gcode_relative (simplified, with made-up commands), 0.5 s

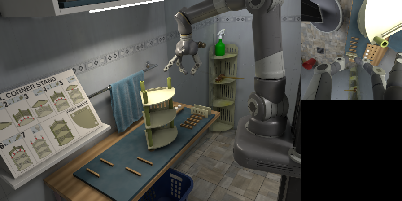R 444 -256 387, -1 -12 -99, 100 -9 1, 15, tips 0 -20 176, 30 125 157, 0 18 178, -30 125 157. Base. Camera 100 949 802, 40 -82 -42, -91 -40 -9

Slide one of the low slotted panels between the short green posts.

G91 G1 X-6.9 Y-91.4 Z-6.5 A-0.4 B0.0 C19.8 S15.6
